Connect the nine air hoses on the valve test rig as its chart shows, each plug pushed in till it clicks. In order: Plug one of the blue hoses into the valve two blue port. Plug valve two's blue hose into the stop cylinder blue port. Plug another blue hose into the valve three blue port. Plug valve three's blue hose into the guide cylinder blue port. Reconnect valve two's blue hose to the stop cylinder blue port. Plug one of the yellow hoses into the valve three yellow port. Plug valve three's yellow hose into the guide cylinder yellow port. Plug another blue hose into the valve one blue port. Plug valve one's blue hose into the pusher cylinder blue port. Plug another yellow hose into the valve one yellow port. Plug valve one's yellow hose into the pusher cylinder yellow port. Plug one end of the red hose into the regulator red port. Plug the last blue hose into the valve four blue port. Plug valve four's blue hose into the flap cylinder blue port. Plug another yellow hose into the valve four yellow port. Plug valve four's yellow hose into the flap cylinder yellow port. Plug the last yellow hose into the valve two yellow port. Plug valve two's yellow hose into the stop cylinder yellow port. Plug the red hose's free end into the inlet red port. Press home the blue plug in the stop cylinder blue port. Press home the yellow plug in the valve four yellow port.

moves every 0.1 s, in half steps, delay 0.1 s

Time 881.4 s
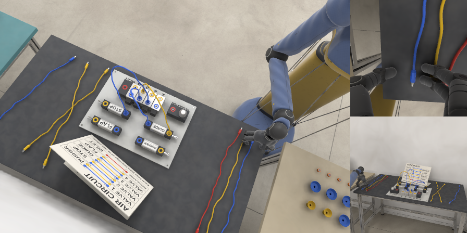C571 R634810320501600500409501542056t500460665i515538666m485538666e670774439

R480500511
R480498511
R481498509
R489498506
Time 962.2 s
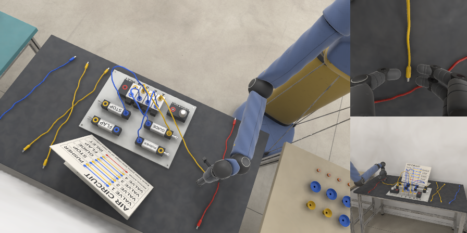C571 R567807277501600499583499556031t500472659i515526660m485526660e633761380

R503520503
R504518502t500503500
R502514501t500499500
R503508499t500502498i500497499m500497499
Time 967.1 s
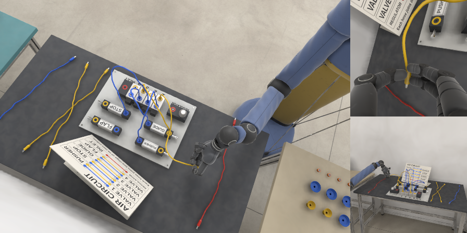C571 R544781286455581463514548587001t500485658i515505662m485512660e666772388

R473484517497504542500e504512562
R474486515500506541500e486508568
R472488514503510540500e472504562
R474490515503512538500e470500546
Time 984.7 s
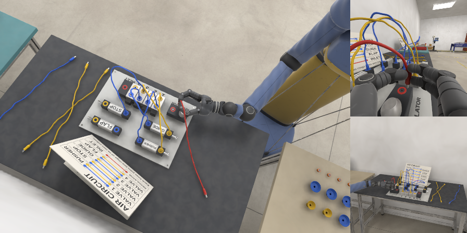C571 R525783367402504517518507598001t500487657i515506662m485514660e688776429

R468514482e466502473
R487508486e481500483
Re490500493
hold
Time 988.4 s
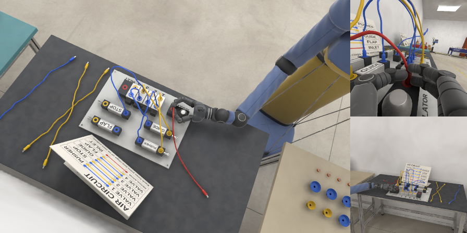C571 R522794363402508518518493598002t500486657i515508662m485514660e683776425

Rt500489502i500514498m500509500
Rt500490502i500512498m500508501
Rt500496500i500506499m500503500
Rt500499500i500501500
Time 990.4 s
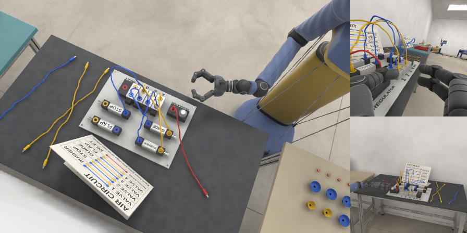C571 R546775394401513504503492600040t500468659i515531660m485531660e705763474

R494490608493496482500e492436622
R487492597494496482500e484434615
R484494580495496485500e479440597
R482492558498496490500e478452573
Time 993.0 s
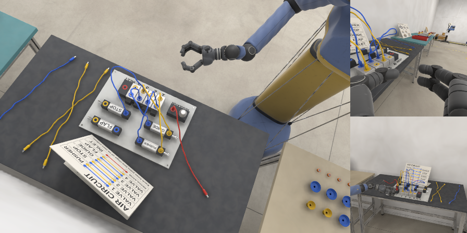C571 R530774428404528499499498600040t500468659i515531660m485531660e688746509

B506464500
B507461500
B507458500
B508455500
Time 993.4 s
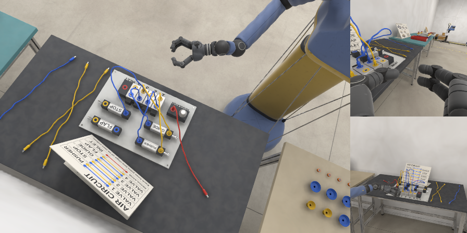C571 R516774434404528499499498600040t500468659i515531660m485531660e673746516

B508453501
B509451501
B509450500
B509448500
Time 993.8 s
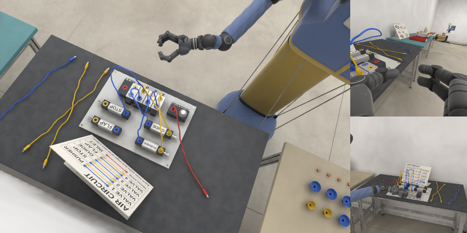C571 R498774443404528499499498600040t500468659i515531660m485531660e654746525

B509447500
B510445500
B510445500
B510445500
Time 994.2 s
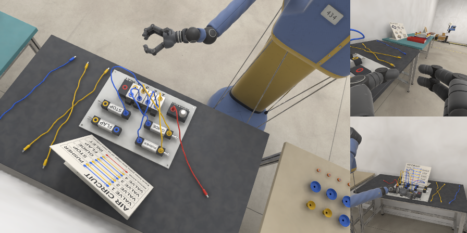C571 R477774452404528499499498600040t500468659i515531660m485531660e634746534

B510445500
B510446500
B509447500
B509448500
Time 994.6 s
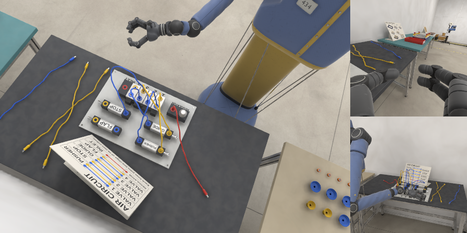C571 R456774462404528499499498600040t500468659i515531660m485531660e613746544

B509450500
B509451500
B508454501
B508455501
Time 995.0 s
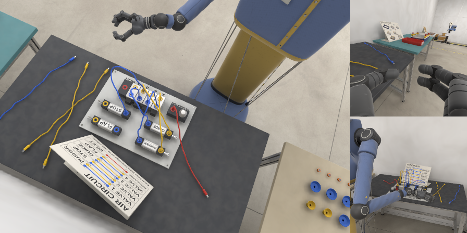C571 R437774471404528499499498600040t500468659i515531660m485531660e594746553

B507459500
B507462500
R503496497500500500500 B506464500
B506467500
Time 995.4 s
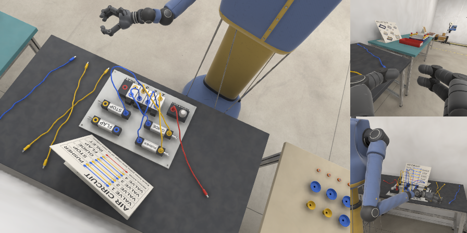C571 R421774478404528499498498600040t500468659i515531660m485531660e579746560

B505471500
B505475500
B504479500
B503483500
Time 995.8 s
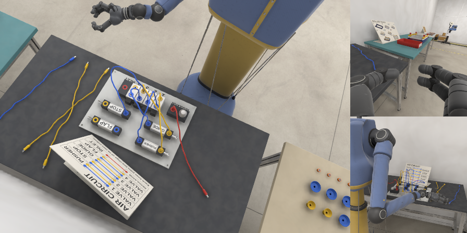C571 R411774483404528499498498600040t500468659i515531660m485531660e569746564

B502487500
B501491500
hold
hold
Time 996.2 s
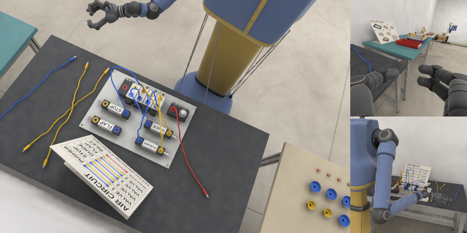C571 R406774485404528499498498600040t500468659i515531660m485531660e566746566

hold
R483482495501500498500
R463468491500502494500
R454468485501504481500
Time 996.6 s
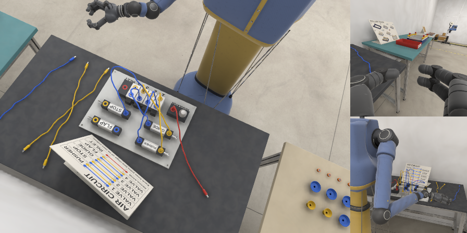C571 R404772485404529499498497600040t500468659i515531660m485531660e562747566

R457476478504504469500
R463482474505504463500e404510490
R465486470506504461500e399506488
R468494469505500463500e413510479
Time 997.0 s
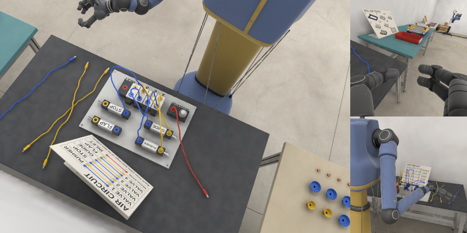C571 R395769481413549503501495600040t500468659i515531660m485531660e544750563

R469498470506498466500e453538437
R472502473506496470500e499576378
R479504474506494476500e528596330
R483510473504492480500e534598306
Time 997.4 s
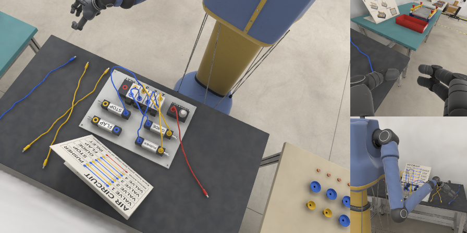C571 R388769475426567504498491600040t500468659i515531660m485531660e538760545

R482510471503490482500e520586298
R480512470503486482500e505566298
R481516468505482483500
R479520467507478483500
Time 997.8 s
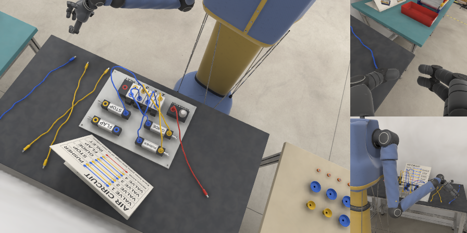C571 R384772469435576500488489599040t500468659i515531660m485531660e540773507

R479522467508476482500
R481522464509474480500
R483524463509472478500
R482524464509472478500
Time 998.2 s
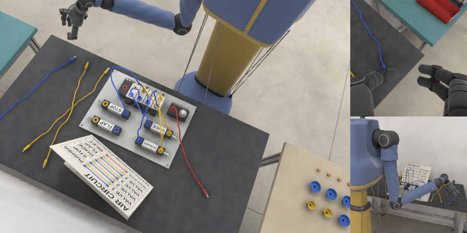C571 R380778462447584493468487594040t500468659i515531660m485531660e532775472

R485524468511474474500
R485522470512476472500
R488522471512478471500
R491524470512478471500
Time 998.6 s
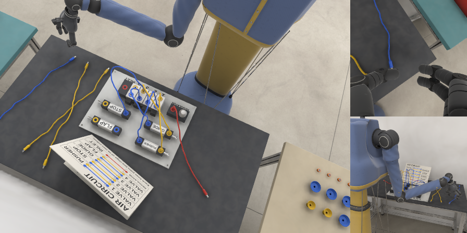C571 R377784454464593491448488585040t500468659i515531660m485531660e518771458

R494526469512480471500
R494526467513480469500
R496528468511482468500
R499530467511484468500
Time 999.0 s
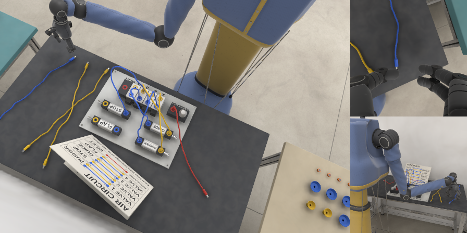C571 R376791448486599496434494575040t500468659i515531660m485531660e505766455

R507538464507488477500e459482489
R516544463505494489500e488496497
R522540468e507504503
R525528478e514506508
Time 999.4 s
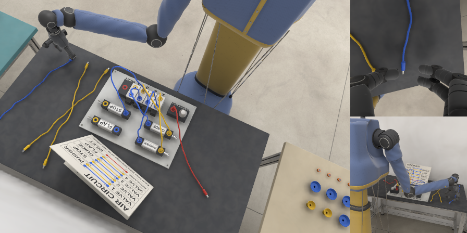C571 R377800440500600501429499570040t500468659i515531660m485531660e502765454

R517514490498500499500e508504506
R508504497e498502504
Re493498501
hold
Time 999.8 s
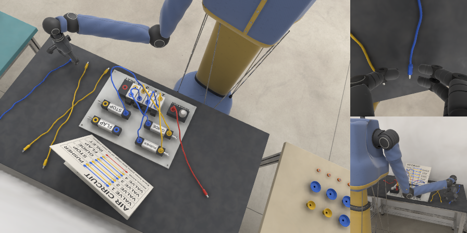C571 R380803438501600501429500570040t500468659i515531660m485531660e503766454

R502498501t500506500i500496500m500497500
R500504500t500508500i500494500m500495500
R496512500t500506500m500495500
R494518500499500502500i500495500m500495500
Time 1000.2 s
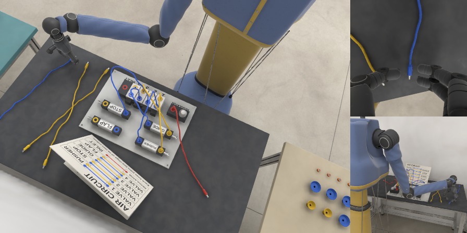C571 R379804438501600501429500570031t500474659i515527660m485527660e503766455

R494520500t500501500m500496500
R496520498t500497500i500499500m500499500
R500516500t500501499i500497499m500498499
R502514501t500499500i500499500m500499500
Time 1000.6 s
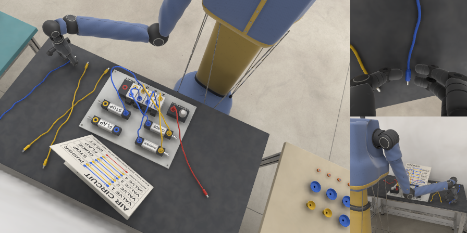C571 R377809438501600500429500570027t500474659i515523660m485524660e503766457

R502508501t500503498i500497498m500497499
R502504501t500501500i500499500m500499500
R504502502i500501500
Rm500501501
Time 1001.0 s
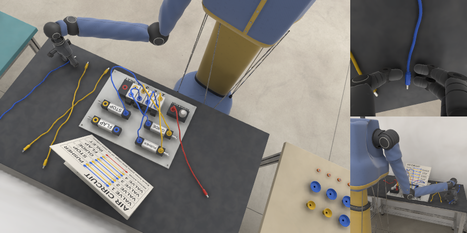C571 R377812438500600500429500570023t500476658i515521659m485522659e503766458

hold
Rt500503501i500497501m500497501
Rt500505501i500496501m500495501
Ri500495500m500495500
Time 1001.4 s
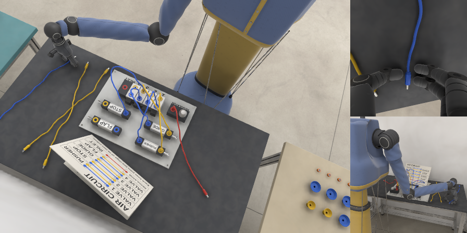C571 R378812438500600500429500570019t500478659i515520660m485520660e503766458

Rt500504500i500495500m500495500
R503500499t500503500i500495500m500495500
Rt500503500i500495500m500495500
Rt500503500i500495500m500495500
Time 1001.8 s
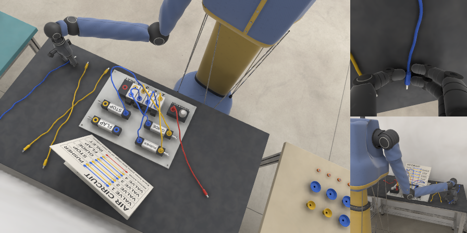C571 R378812438500600500429500570010t500482659i515514660m485514660e503766458

Rt500498500i500495500m500501500
Ri500495500
Ri500495500
Ri500495500
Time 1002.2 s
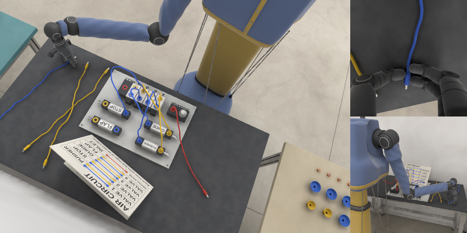C571 R377812438500600500429500570009t500481658i515509660m485515660e503766458

Ri500495500
Ri500495500
Rt500503499i500499499m500499499
Rt500507498i500498498m500496498
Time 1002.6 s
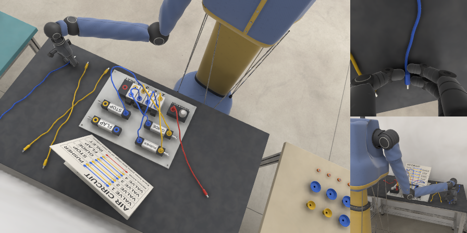C571 R377812438500600500429500570008t500480658i515505660m485515660e503766458

Rt500509496i500496497m500494497
Rt500509496i500495497m500493497
Ri500494497
hold
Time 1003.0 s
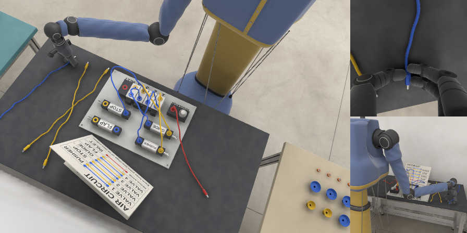C571 R378812438500600500429500570004t500483658i515506659m485514659e503766458

hold
R502492501t500509496i500493496m500492497
R502488501t500514492i500488493m500488494
R502482501t500516491i500486492m500485493
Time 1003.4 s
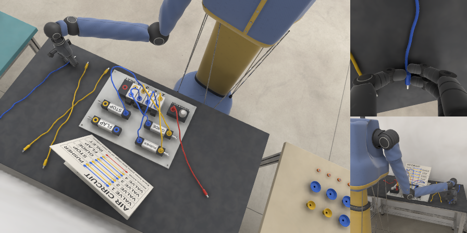C571 R377811438500600500429500570003t500484657i515506660m485514660e503766458

R504478500t500516491
R504482500
Rt500516491i500485491m500485492
hold
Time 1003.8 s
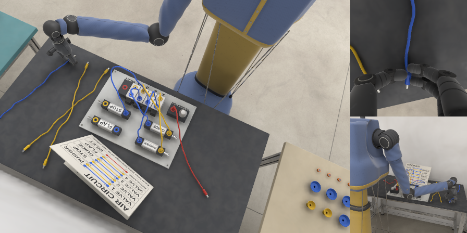C571 R378809438500600500429500570002t500486657i515506661m485514660e503766457

hold
R502492501m500484492
R502468494
R504446491501502503500
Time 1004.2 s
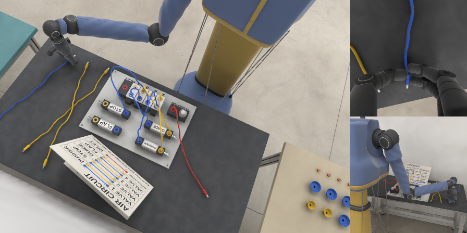C571 R378807438500600500429500570001t500486657i515506661m485514660e503766456

R513440486498508514500e518504488
R521450485493512527500e550520506
R528458486490512535500e573528528
R529464488489510537500
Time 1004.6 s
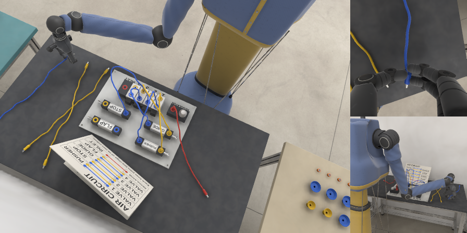C571 R380796435484599497435491575001t500486657i515505661m485513660e512769457

R531470487489508537500
R534474486487506536500
R531478487488502534500
R531480487488498534500
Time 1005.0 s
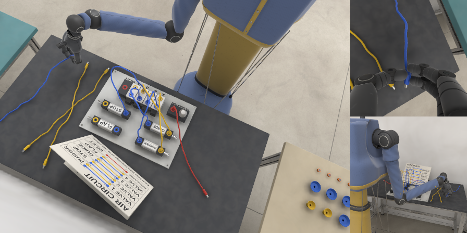C571 R386790431460591491442482579000t500486657i515505661m485512660e527774475

R531482489487496531500t500516490i500484489
R531484487487494531500e536492656
R532484485486490533500e531480663
R537486485485486535500e531470658
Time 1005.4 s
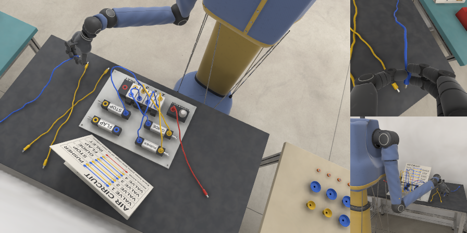C571 R391787428441579483443475579000t500486657i515505661m485512660e533773509

R537484485485482535500e537466635
R539486486486478533500e545470604
R539488484485476531500e552476578
R537490485485474531500e538470585
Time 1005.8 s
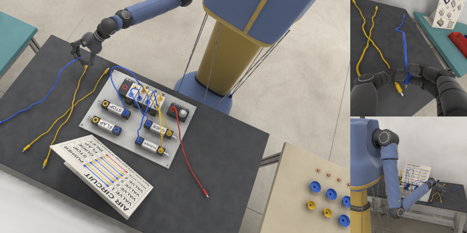C571 R398784425429563468439469573000t500486657i515505661m485512660e541767531

R534488486484470528500e521462589
R533490488485468524500e513460582
R536492487487466521500
R536492487486464518500
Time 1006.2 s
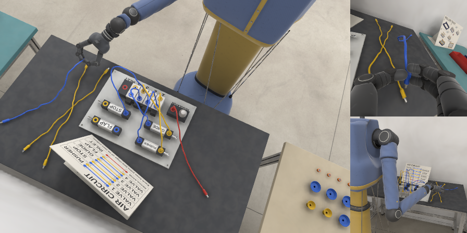C571 R405782421429547448431464562000t500486657i515505661m485512660e545760547

R534492486487464516500
R532494485487462514500
R532494485487460510500
R531494487489460506500
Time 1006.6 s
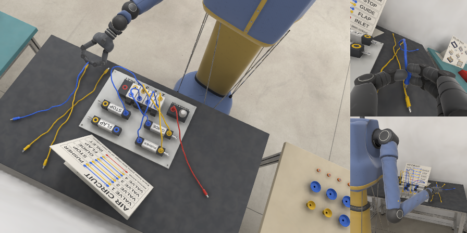C571 R412780418441535427420462546000t500486657i515505661m485512660e541752558

R531494487490460504500
R532496485488460502500
R531494483489460500500
R531496483490460498500
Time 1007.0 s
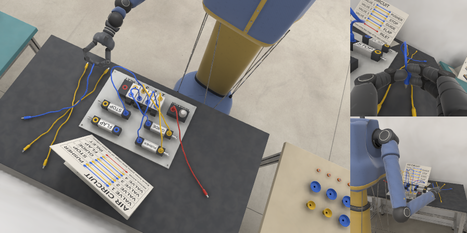C571 R418779414462528412411463527000t500486657i515505661m485512660e530745566

R534496482492458494500
R534496482492460492500
R532496481493460491500
R535496478494460489500
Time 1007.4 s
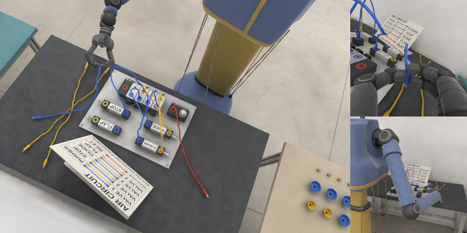C571 R426779410489523403405468503000t500486657i515505661m485512660e514738569

R536496476495460487500
R539498475495462485500
R539498473494464482500e405474473
R542498472495464481500e406476467
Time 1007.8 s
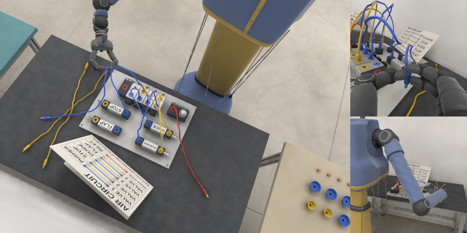C571 R434779404516519403405477479000t500486657i515505661m485512660e496734565

R542500472498464480500e409482457
R546500469499464478500
R549502466499466478500
R552504463499468476500
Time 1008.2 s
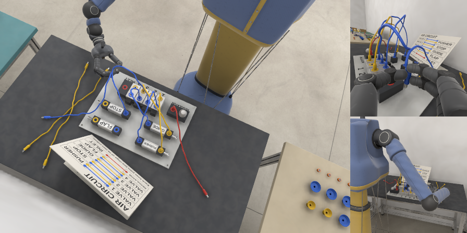C571 R444779398542512410410491457000t500486658i515505660m485512660e481732555

R559506458501470477500
R569510451501478481500
R573514444500486489500
R573518446
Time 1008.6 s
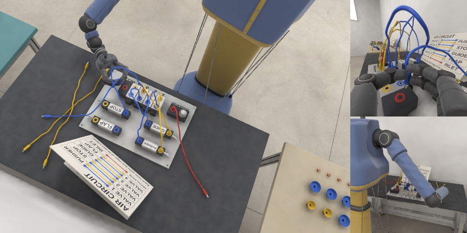C571 R458782388556505417417503444000t500486658i515504660m485512660e475737543

R559514453
R543514464
R530510476
R514504488
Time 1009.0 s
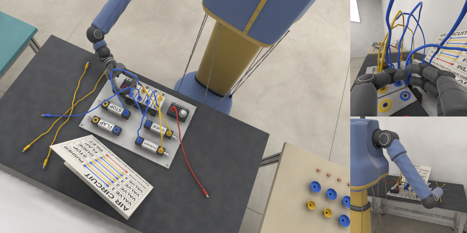C571 R467785380557505418418503443000t500486658i515504660m485512660e478742538

R506500496
hold
hold
hold
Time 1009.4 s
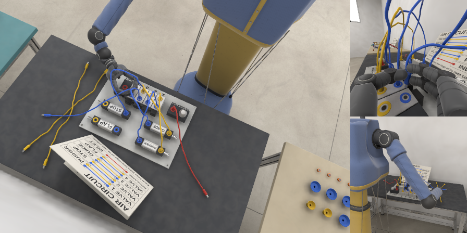C571 R467786379557505418418503443000t500486658i515504660m485512660e478742538

hold
R504496502
R503494503
hold
R504496502
hold
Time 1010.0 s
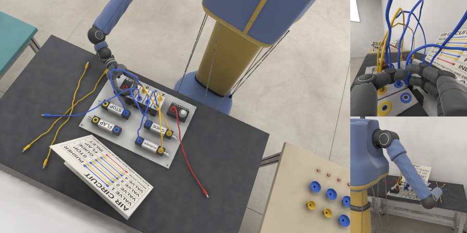C571 R467785379557505418418503443000t500486658i515504660m485512660e479742538

hold
R504500502498500504500
R503506503498498510500
R502508505496498516500
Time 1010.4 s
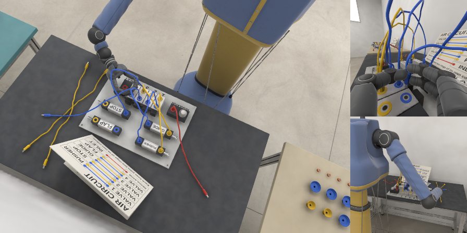C571 R468786380557506418418502443000t500486658i515504660m485512660e478742538

R502508505495500517500
R503508508495500517500
R503508508496500516500
R502508505497500512500
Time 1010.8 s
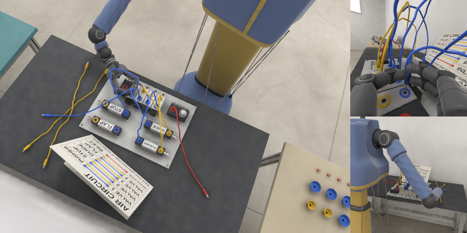C571 R467788381557510418419490443000t500486658i515504660m485512660e477740540

R504510502
R504510500
R504510500
R502508501
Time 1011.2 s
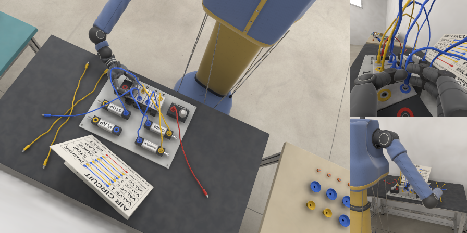C571 R468791381556511418419487443000t500486658i515504660m485512660e477740540

R502506501
R502508501t500518489i500484490m500485491
R502510501
R501516503
